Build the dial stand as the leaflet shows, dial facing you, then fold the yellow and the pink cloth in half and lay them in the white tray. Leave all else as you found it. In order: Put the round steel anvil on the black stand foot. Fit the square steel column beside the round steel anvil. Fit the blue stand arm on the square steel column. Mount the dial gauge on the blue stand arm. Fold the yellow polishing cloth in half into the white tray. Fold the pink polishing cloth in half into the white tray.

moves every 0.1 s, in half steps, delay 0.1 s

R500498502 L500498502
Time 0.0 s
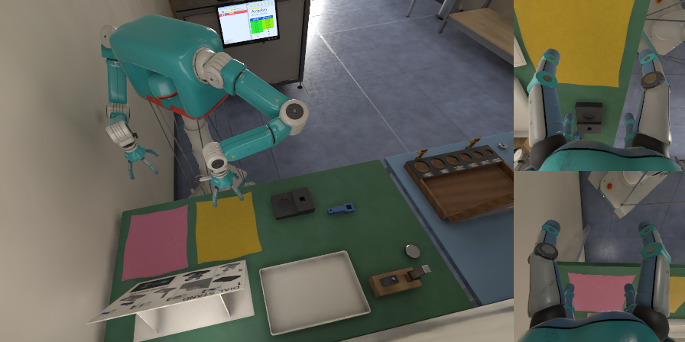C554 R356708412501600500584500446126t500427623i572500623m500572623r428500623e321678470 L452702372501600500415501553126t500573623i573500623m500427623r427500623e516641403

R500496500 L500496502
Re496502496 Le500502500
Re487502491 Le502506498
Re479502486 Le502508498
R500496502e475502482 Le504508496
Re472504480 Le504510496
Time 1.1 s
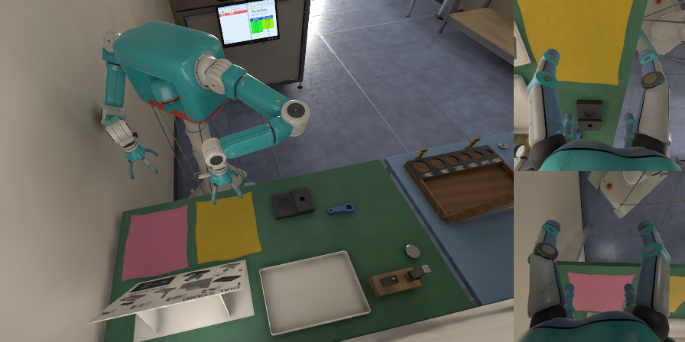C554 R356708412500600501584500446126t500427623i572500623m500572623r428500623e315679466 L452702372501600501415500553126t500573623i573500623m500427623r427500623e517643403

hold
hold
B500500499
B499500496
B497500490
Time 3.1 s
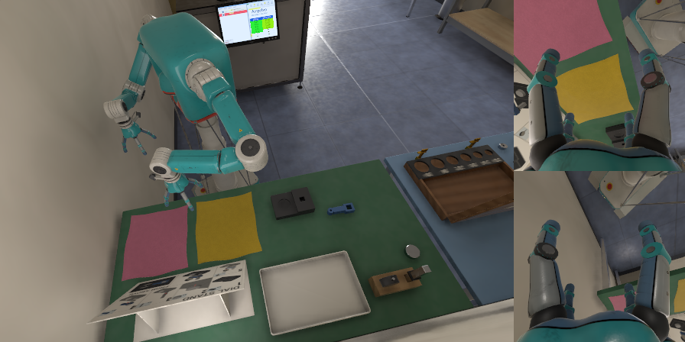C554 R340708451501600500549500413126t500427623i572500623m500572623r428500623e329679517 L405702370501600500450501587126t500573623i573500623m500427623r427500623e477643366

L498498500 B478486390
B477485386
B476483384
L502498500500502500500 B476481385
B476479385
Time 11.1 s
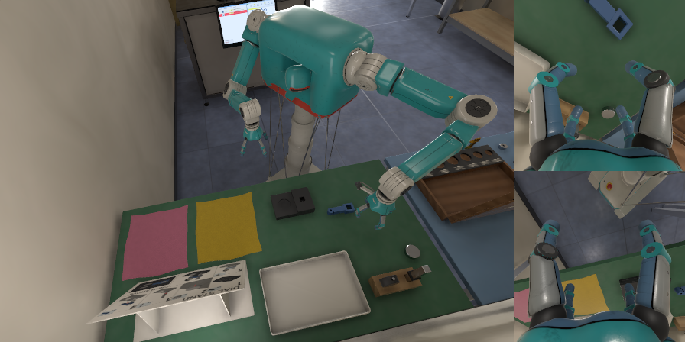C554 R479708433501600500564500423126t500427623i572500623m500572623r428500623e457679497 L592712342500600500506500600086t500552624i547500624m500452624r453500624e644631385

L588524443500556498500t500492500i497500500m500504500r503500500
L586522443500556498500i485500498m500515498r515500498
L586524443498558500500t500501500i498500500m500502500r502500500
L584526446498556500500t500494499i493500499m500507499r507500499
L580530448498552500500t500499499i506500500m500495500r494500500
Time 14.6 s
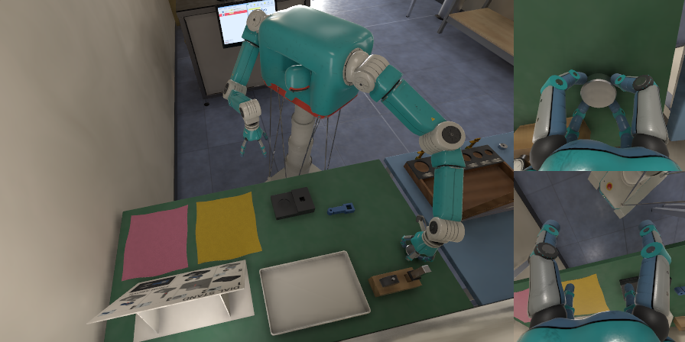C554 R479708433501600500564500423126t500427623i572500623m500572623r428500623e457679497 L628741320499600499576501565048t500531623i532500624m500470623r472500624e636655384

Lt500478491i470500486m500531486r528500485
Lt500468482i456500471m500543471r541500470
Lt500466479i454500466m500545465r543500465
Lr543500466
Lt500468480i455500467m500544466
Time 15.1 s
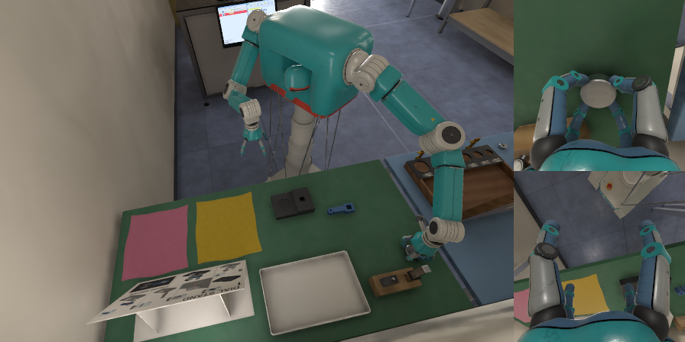C554 R479708433501600500564500423126t500427623i572500623m500572623r428500623e457679497 L628741320499600500576501565041t500527622i529500622m500473622r475500622e636655384

hold
Lr542500467
L500494502
L496480502
L488462505500502500500
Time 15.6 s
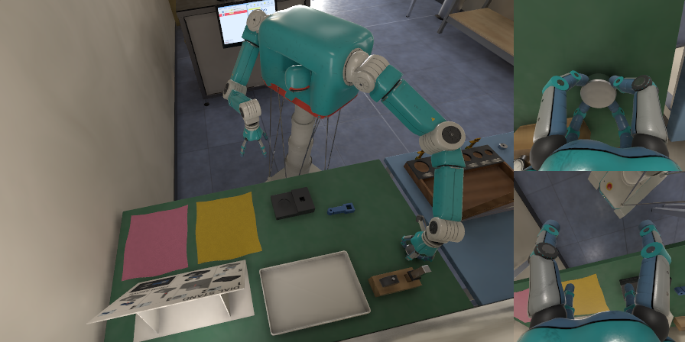C554 R479708433501600500564500423126t500427623i572500623m500572623r428500623e457679497 L628740320499600500576501565041t500527622i529500622m500473622r475500622e636654384

L463454517500512500500
L436456531500522498500e522456502
L419462538500526498500e514460497
L409472541500530500500e504474494
L403480543500532502500
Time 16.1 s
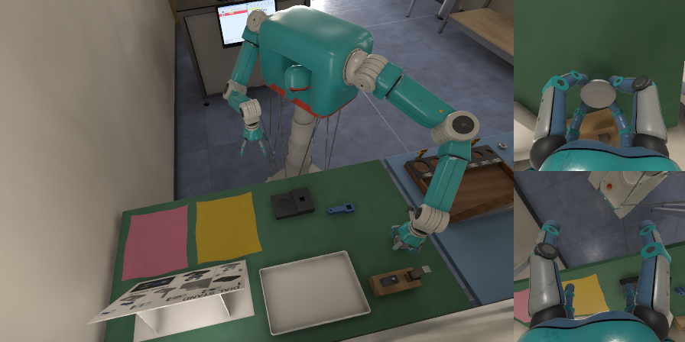C554 R479708433501600500564500423126t500427623i572500623m500572623r428500623e457679497 L610731328500600500587500549041t500527622i529500622m500473622r475500622e641644385

L403482545500532500500
L401482545500530500500
L401482545500530500500
L401484545500532500500
L403484545502532502500
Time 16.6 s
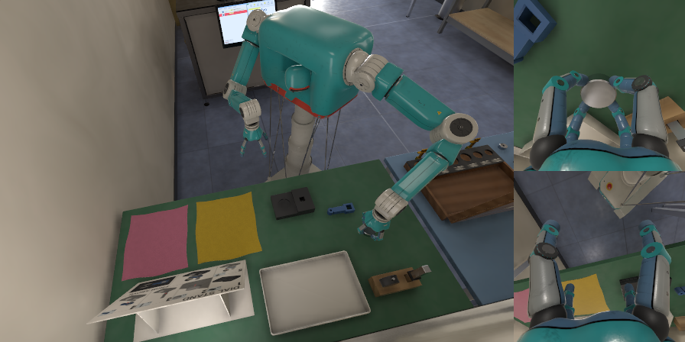C554 R479708433501600500564500423126t500427623i572500623m500572623r428500623e457679497 L583727340500600499598500521041t500527622i529500622m500473622r475500622e636645380

L401482545502532502500
L401482545500532500500
L401484545500532500500
L403484545500532500500
L403484545500532502500
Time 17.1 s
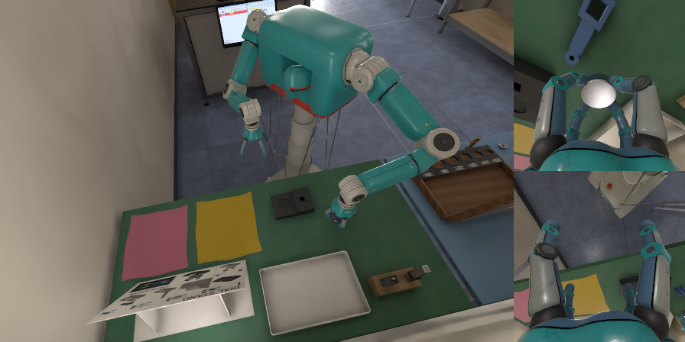C554 R479708433501600500564500423126t500427623i572500623m500572623r428500623e457679497 L555724352500600500600500490041t500527622i529500622m500473622r475500622e623654374

L403484545500530502500
L401484547500530500500
L401486547500532500500
L401494545500532500500
L403502545502532500500
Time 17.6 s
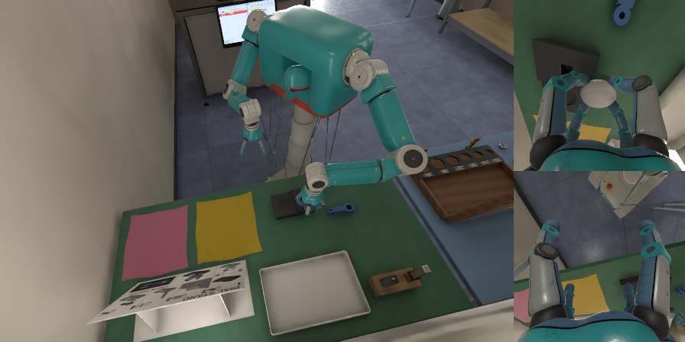C554 R479708433501600500564500423126t500427623i572500623m500572623r428500623e457679497 L528722364500600500592500461041t500527622i529500622m500473622r475500622e600664369

L409514543502530500500
L421528538500526502500
L450534524500516502500
L479532512500506500500r542500468
L494518504
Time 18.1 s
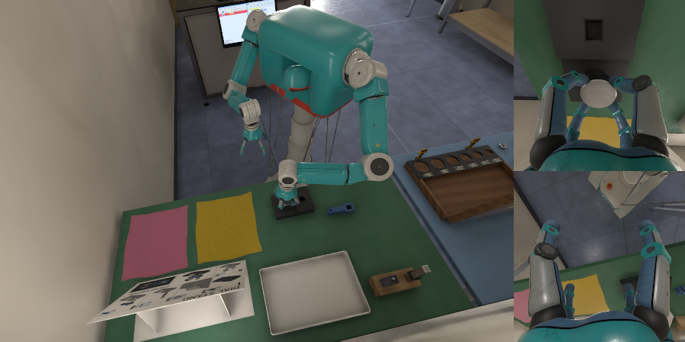C554 R479708433501600500564500423126t500427623i572500623m500572623r428500623e457679497 L511730372500600501583500445041t500527622i529500622m500473622r475500622e583671370

hold
hold
hold
hold
L500498502500502502500
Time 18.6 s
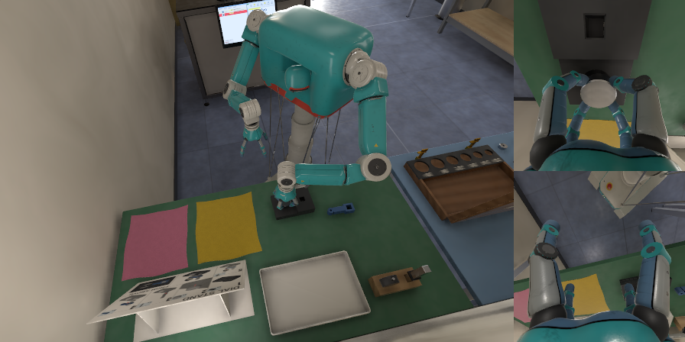C554 R479708433501600500564500423126t500427623i572500623m500572623r428500623e457679497 L510731372500600501583501445041t500527622i529500622m500473622r475500622e582671371

L500502504
L500504504
L498506504
L498504504
L498504504m499544465r542499469
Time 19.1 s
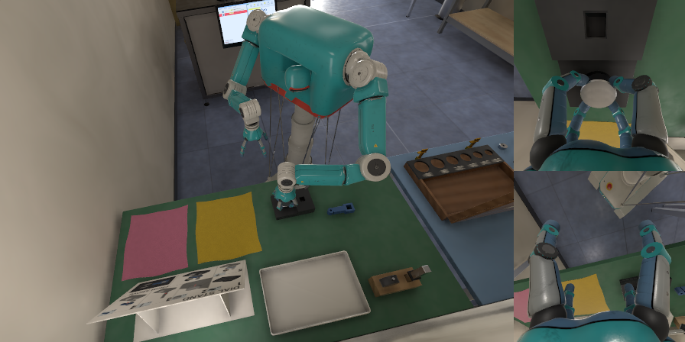C554 R479708433501600500564500423126t500427623i572500623m500572623r428500623e457679497 L510733373499600501583501444041t500527622i529500622m500473622r475500622e582672372

L500504502502500502500
L500506502
L500504502
L500504502
L500504500
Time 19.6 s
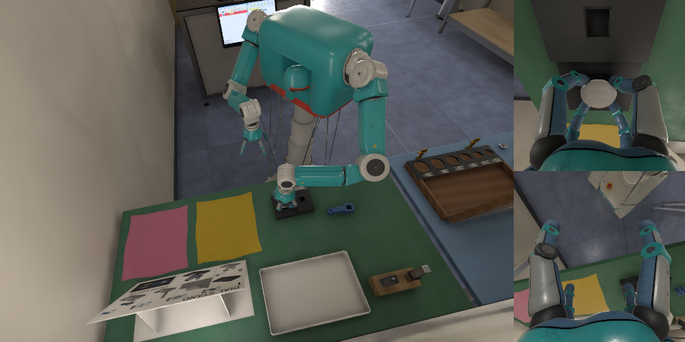C554 R479708433501600500564500423126t500427623i572500623m500572623r428500623e457679497 L510736373499600502583502444041t500527622i529500622m500473622r475500622e582673372

L502506500
hold
L500496500
L502496500
hold
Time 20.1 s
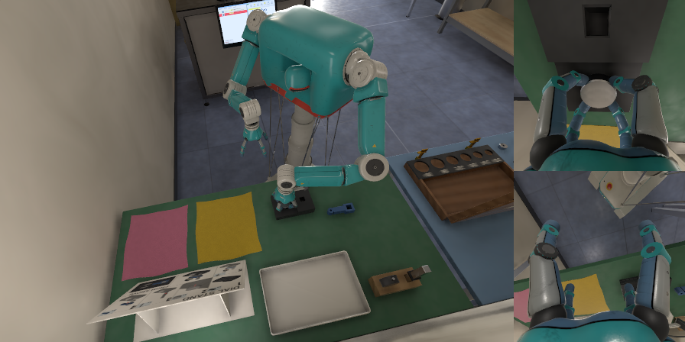C554 R479708433501600500564500423126t500427623i572500623m500572623r428500623e457679497 L509736373499600502583502444041t500527622i529500622m500473622r475500622e582673372

L502496502
hold
hold
L502494502t500472484i459499473m499540472r538499475
Lt500487495i480500492m499520492r518500493
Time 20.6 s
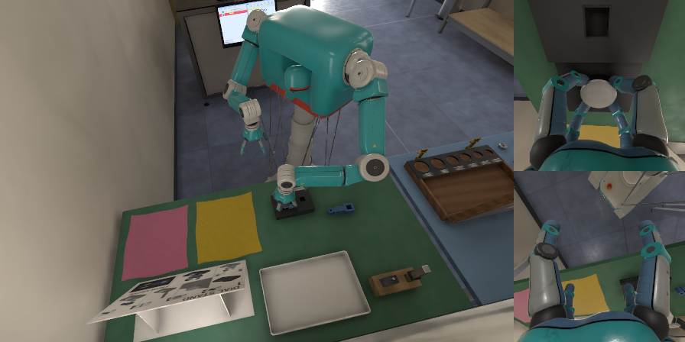C554 R479708433501600500564500423126t500427623i572500623m500572623r428500623e457679497 L510736373499600502583502444041t500527622i529500622m500473622r475500622e582673372

L500492500t500501500i500500501m500500501r500500501
L500488500t500502500i502500500m500498500r499500500
L500478500t500503500i502500500m500498500r498500500
L504468500500502500500t500503500i503500499m500497499r497500499
L521456488500506500500t500506501i505500500m500493500r491500500
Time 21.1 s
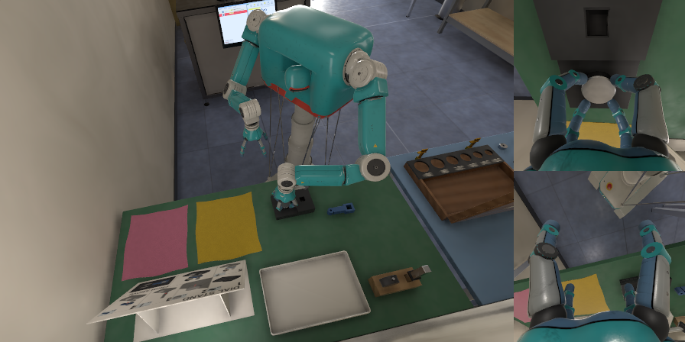C554 R479708433501600500564500423126t500427623i572500623m500572623r428500623e457679497 L510732373498600502582502443048t500531622i532500623m500470623r472500623e583672371

L540446471498508500500
L557448458500512500500
L568456449500516500500t500502500
L576464442500516500500
L578468440500516500500
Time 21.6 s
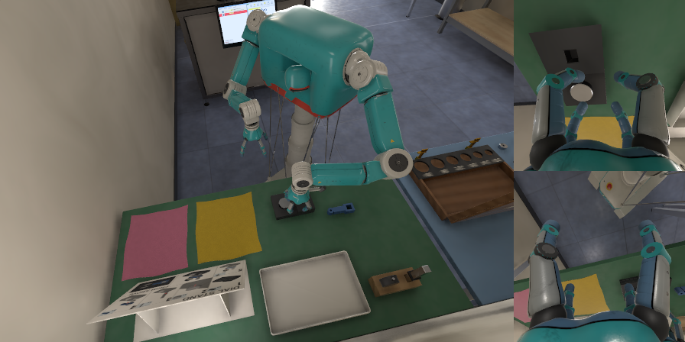C554 R479708433501600500564500423126t500427623i572500623m500572623r428500623e457679497 L525720361499600502575502434059t500536623i536500623m500464623r464500623e598660366

L580470440498518500500
L580470440498518500500
L580470440500518500500
L580470438500518500500
L580470438498516500500
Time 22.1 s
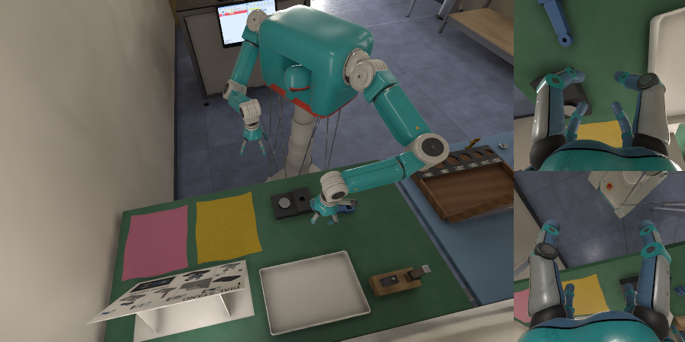C554 R479708433501600500564500423126t500427623i572500623m500572623r428500623e457679497 L547712344499600502563502422059t500536623i536500623m500464623r464500623e615645366

L580470440498516500500
L580470440498518500500
L580470438500518498500
L580470438500518498500
L578470438498518500500
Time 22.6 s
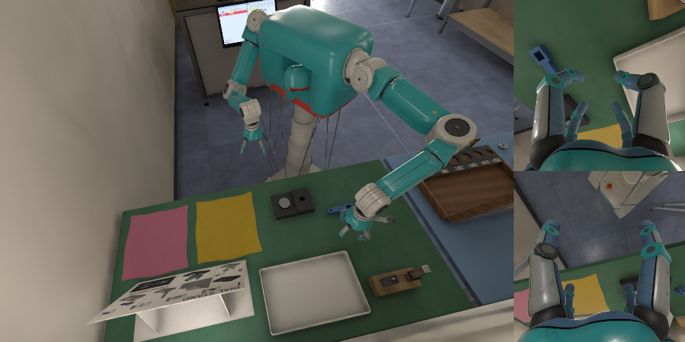C554 R479708433501600500564500423126t500427623i572500623m500572623r428500623e457679497 L569705327500600501549501413059t500536623i536500623m500464623r464500623e624632369

L580470440498518500500
L582470440498518500500
L580470440498518500500
L580472440498518500500
L580472440498518500500
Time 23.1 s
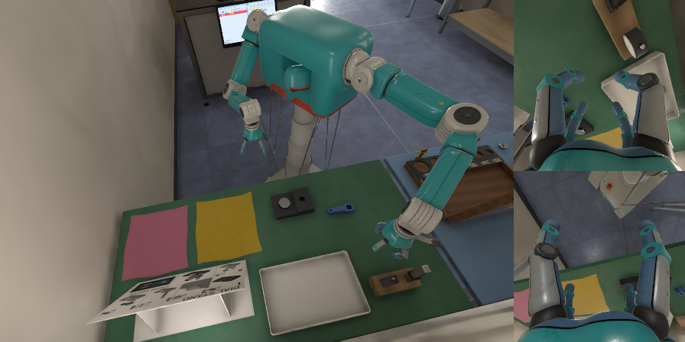C554 R479708433501600500564500423126t500427623i572500623m500572623r428500623e457679497 L591697310499600500534500406059t500536623i536500623m500464623r464500623e627626370

L580474440500518500500
L576480440500516498500
L570488445498516498500
L551502462498512500500
L533512480498506500500
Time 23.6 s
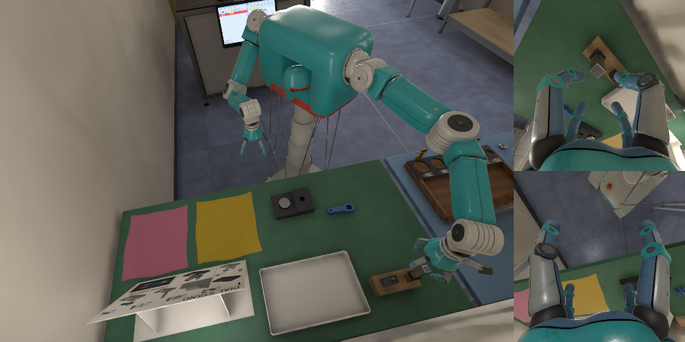C554 R479708433501600500564500423126t500427623i572500623m500572623r428500623e457679497 L610693295499600500520500402059t500536623i536500623m500464623r464500623e620631366

L515510491
L506502496500502498500
hold
hold
L502512504500498498500t500496500i496500500m500504500r504500500
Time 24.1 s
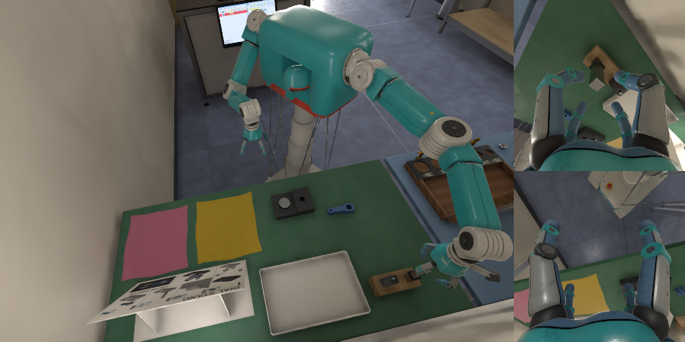C554 R479708433501600500564500423126t500427623i572500623m500572623r428500623e457679497 L612695294500600500519500402059t500536623i536500623m500464623r464500623e618633365

L504528506i495500500m500505500r505500500
L504544504500500498500t500496500i495500500
L504548502500500496500t500496500i495500500m500505500r505500500
L502544502t500496500i495500500m500505500r505500500
L500536502t500496500i495500500r505500500
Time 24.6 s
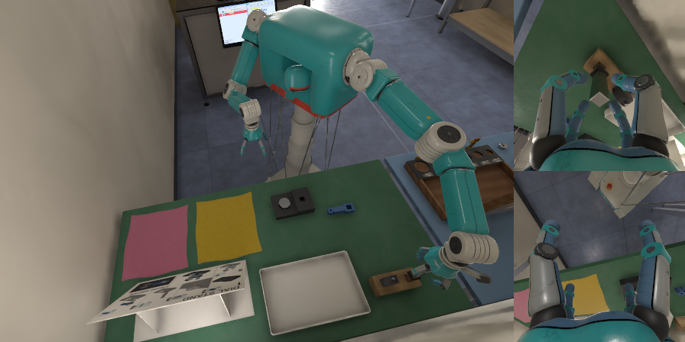C554 R479708433501600500564500423126t500427623i572500623m500572623r428500623e457679497 L613706294503600500519500402047t500530623i530500623m500470623r470500623e616639365

L500518502t500496500i495500500m500505500r505500500
L500504500t500496500i495500500m500505500r505500500
Lt500496500i495500500r505500500
Lt500496500i495500500m500505500r505500500
Lt500496500i495500500m500505500r505500500
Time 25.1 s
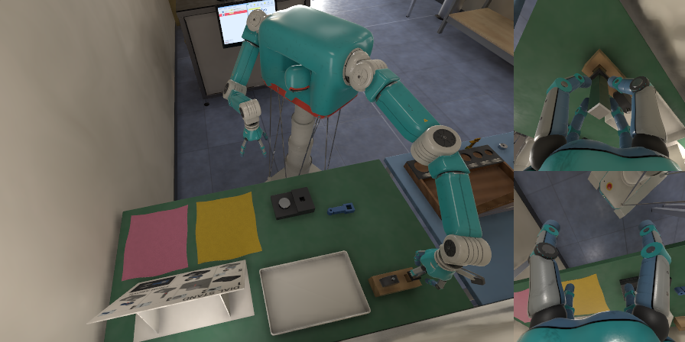C554 R479708433501600500564500423126t500427623i572500623m500572623r428500623e457679497 L613709294503600500519500402035t500524623i523500623m500476623r477500623e615640365

Lt500496500i495500500m500505500r505500500
Lt500496500i495500500m500505500r505500500
Lt500496500i495500500m500505500r505500500
Lt500496500i495500500m500505500r505500500
Lt500496500i495500500m500505500r505500500
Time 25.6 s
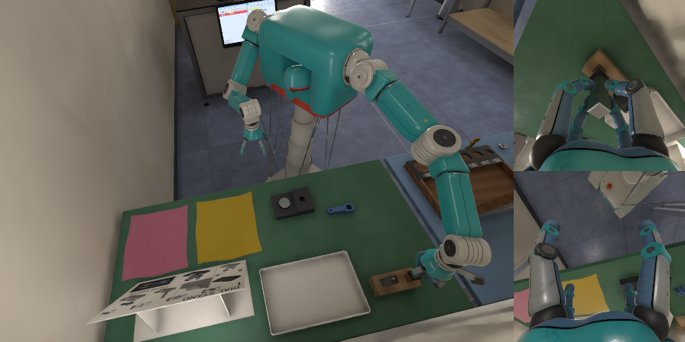C554 R479708433501600500564500423126t500427623i572500623m500572623r428500623e457679497 L612709294503600500519500402022t500518623i516500623m500483623r483500624e615640365

Lt500496501i494500500m500500499r500500499
Lt500496500i499500499m500499499
Lt500495500r500500499
Lt500494500i500500499
Lt500488493i480500489m500519490r519500490
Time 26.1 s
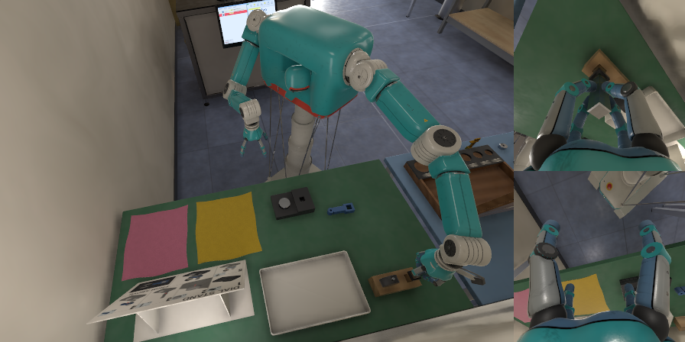C554 R479708433501600500564500423126t500427623i572500623m500572623r428500623e457679497 L613709294503600500519499402018t500513624i514500623m500482623r482500623e615640365

Lt500478484i465500474m500535475r534500475
L502494502t500478482i465500472m500536473r534500474
L502478502t500479484i467500474m500534474r533500475
L500458500t500478483i466500472m500535472r534500473
L500430500t500475480i463499466m500538467r537499468
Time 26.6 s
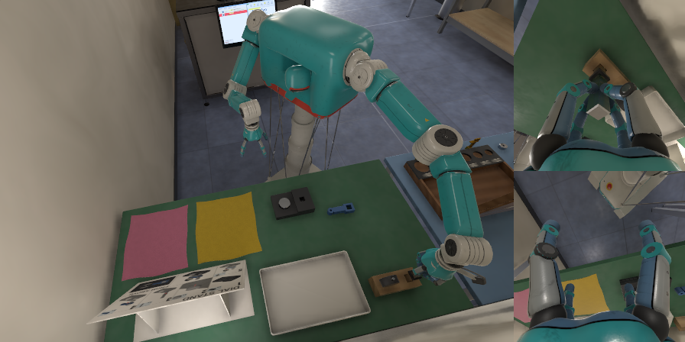C554 R479708433501600501564500423126t500427623i572500623m500572623r428500623e457679497 L613706294503600500519500402014t500511622i512500622m500484622r485500622e617639365

L496412506t500473477i460499461m500541462r540499463
L476422526t500472476i459499459m500542460r541499461e539440515
L452444550i459499459r541499461
L437468567i460499459m500542459
L427480574500500502500
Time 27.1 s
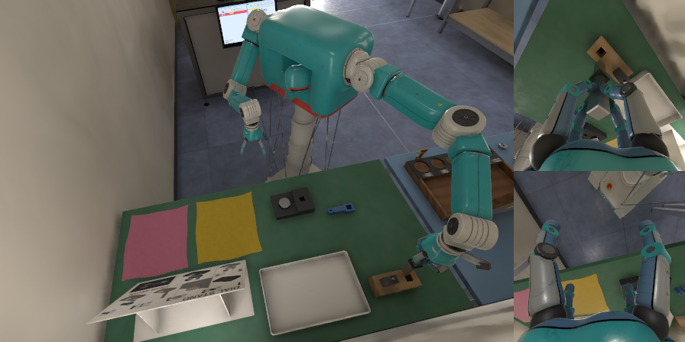C554 R479708433501600500564500423126t500427623i572500623m500572623r428500623e457679497 L604691303503600500519499402013t500510621i511500622m500484622r485500622e627623370

L423490576
L424494578
L424496580i460499460r541499461
L424494580i460499460r541499461e494470502
L424496578i460499460r541499461e494486498
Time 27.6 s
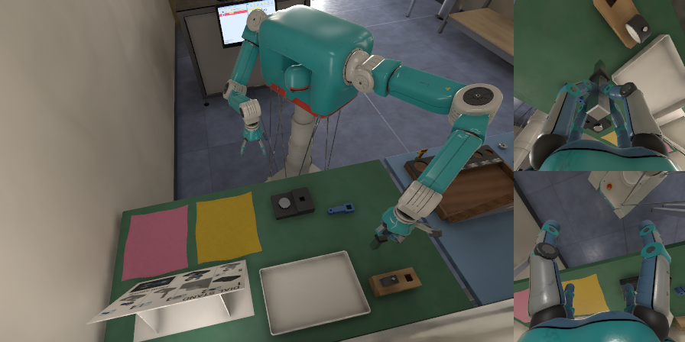C554 R479708433501600501564500423126t500427623i572500623m500572623r428500623e457679497 L583691325502600500519499402013t500510621i511500622m500484622r485500622e629612373

L423496576i460499460r541499461
L426496578i460499460r541498461
L426496578i460498460r541498461
L426496578i460498460r541498461
L424496578i460498460r541498461
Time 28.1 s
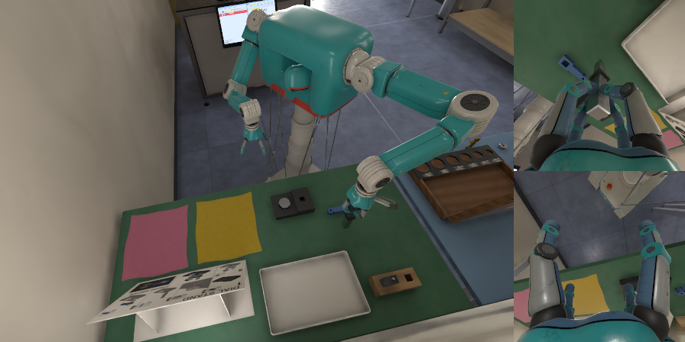C554 R479708433501600500564500423126t500427623i572500623m500572623r428500623e457679497 L561691345501600499519499402013t500510621i511500622m500484622r485500622e627620370

L426496578i460498460r541498461
L426496578i460498460r541498461
L426498578i460498460r541498461
L426500578500500502500t500473477i460498460r541498461
L427504574i460498460m500542458r541498460
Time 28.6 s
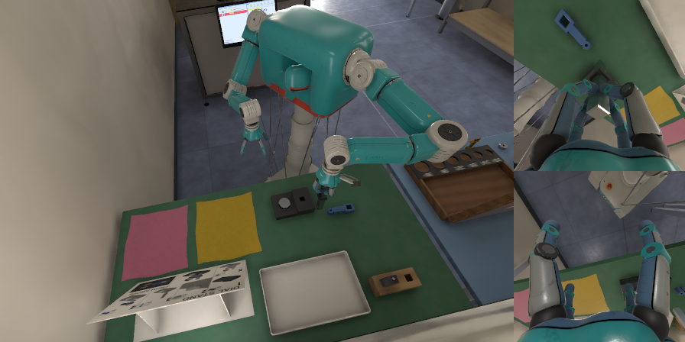C554 R479708433501600500564500423126t500427623i572500623m500572623r428500623e457679497 L540692366501600499519499402013t500510621i511500622m500484622r485500622e612639363

L435510567i460498460r541498460
L454516550i460498460r541498460
L474518530i460498460r541498460
L491510513i460498460r541498460
Li460498460r541498460
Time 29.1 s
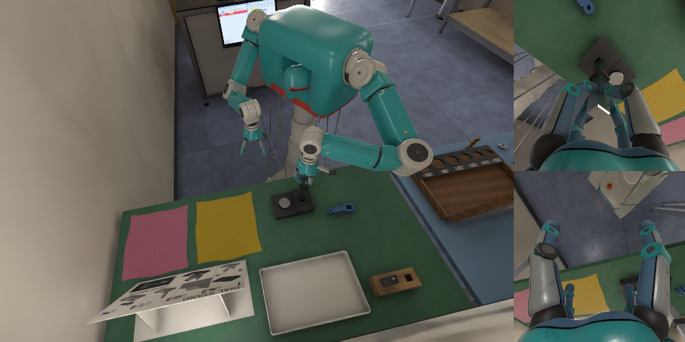C554 R479708433501600500564500423126t500427623i572500623m500572623r428500623e457679497 L529697377500600499519499402013t500510622i511500622m500484622r485500622e599649362

Li460497460r541497460
Li460497460m500542457r541497460
Li460497460r541497460
L502498502502498500500i460497460r541497460
L504502500t500473478i460497461r541497461
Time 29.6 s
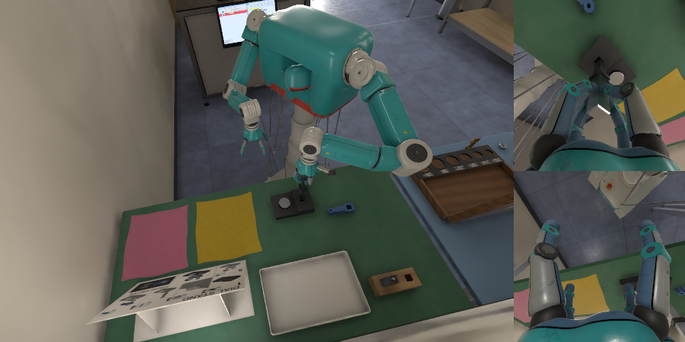C554 R479708433501600500564500423126t500427623i572500623m500572623r428500623e457679497 L529697377500600500520500402013t500510622i511500622m500484622r485500622e599649362

L504506500502500502500i460497461r541497461
L504506500502500502500i460497461r541497461
L504504500i460497460m500542456r541497460
L502504500502500500500i460497461r541497460
L502504502i460497461r541497460
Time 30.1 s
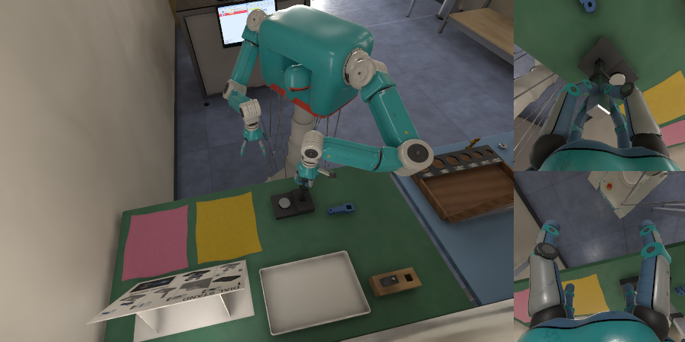C554 R479708433501600500564500423126t500427623i572500623m500572623r428500623e457679497 L530700377500600502520502402013t500510622i511500622m500484622r485500622e601650363

L502504502i460497461r541497460
L502504502i460497461r541497460
L500506502i460497461r541497460
L500506502i460497460r541497460
L500504502t500474478i460497461m500543455r541497460
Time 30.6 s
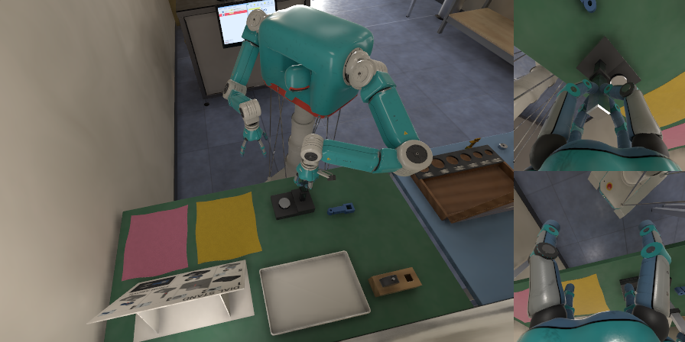C554 R479708433501600500564500423126t500427623i572500623m500572623r428500623e457679497 L530703377500600502520502402013t500510622i511500622m500484622r485500622e601652363

L500504502i460497461r541497460
L500504500i460497461r541497460
L502504500i460497461m500542456r541497460
L502504502t500474479i460497461r541497460
L502504502i460497461r541497460
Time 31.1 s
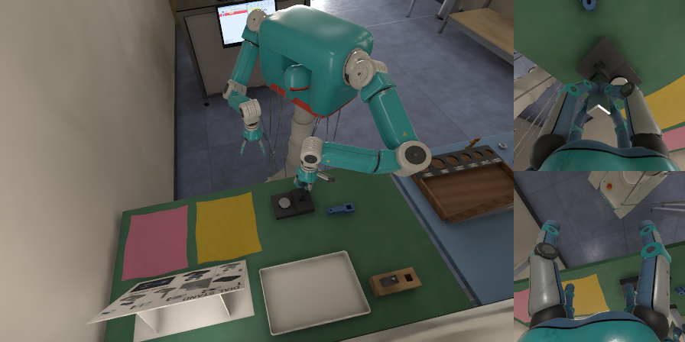C554 R479708433501600500564500423126t500427623i572500623m500572623r428500623e457679497 L530706377500600502520502402013t500511621i511500622m500484622r485500622e601653364

L500504502i460497461m500542455r541497460
L500506502i460497461r541497460
L502504500i460497461r541497460
L502500500i460496461m500542457r541497460
Li460496461r541497460
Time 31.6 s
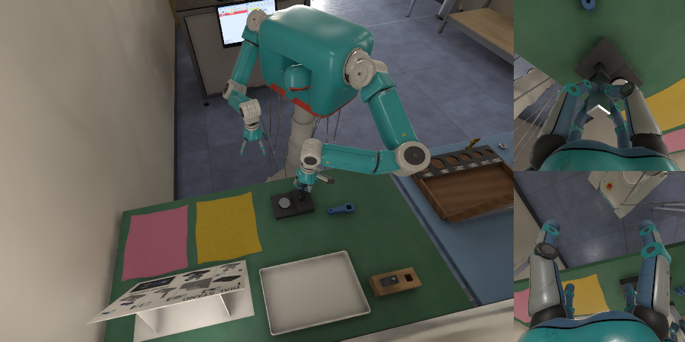C554 R479708433501600500564500423126t500427623i572500623m500572623r428500623e457679497 L530708377500600502520502402013t500511621i511500622m500484622r485500622e601654364

L500500502i460496461r541497460
L500494500i460496462r541496460
Li460496461r541496460
Li460496462m500542456r541496460
Lt500474480i460496461r541496460
Li460496461r541496460
Li460496461r541496460
L500498502t500483489i472498480m500531477r529498479
L500496504t500497499i494499498m500506498r506499498
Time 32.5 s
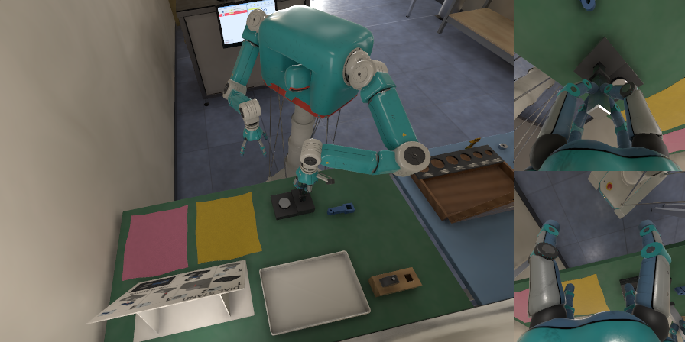C554 R479708433501600500564500423126t500427623i572500623m500572623r428500623e457679497 L530708377500600502520502402013t500511622i511500622m500484622r485500622e601654364

L502492502t500501500i501500500m500499500r499500500
L502492502t500502500i502500500m500498500r498500500
L500488502t500503499i503500499m500498499r497500499
L500478502t500507499i507500499m500495499r495500499
L502464500t500518500i518500499m500486500r486500500
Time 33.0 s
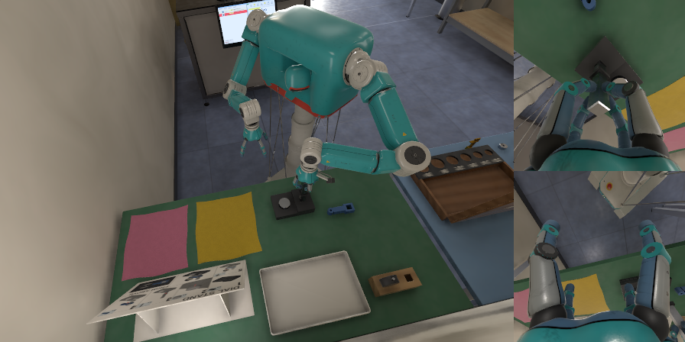C554 R479708433501600500564500423126t500427623i572500623m500572623r428500623e457679497 L530705377500600502520502402022t500516622i516500622m500481622r481500622e601653364

L504438500t500524501i524500501m500478501r478500501
L512424499500506500500t500527501i528500501m500473501r473500501
L538430495500520500500t500519501i521500501m500481501
L561458489500532500500t500511500m500489500r488500500
L577504484498538500500
